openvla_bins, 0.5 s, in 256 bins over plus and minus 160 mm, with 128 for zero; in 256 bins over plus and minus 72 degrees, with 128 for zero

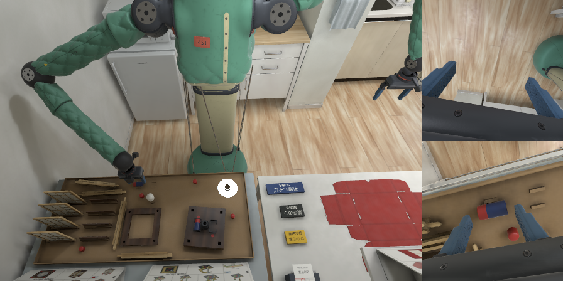R -389 214 1204, 3 58 81, 100 -3 -2, 68. L 865 -211 1126, 3 57 82, -100 0 4, 110. Base. Camera 1146, -3 -57 -82

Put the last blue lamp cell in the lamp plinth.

128 135 138 129 128 128 157 128 128 128 128 128 128 255 128 128 128
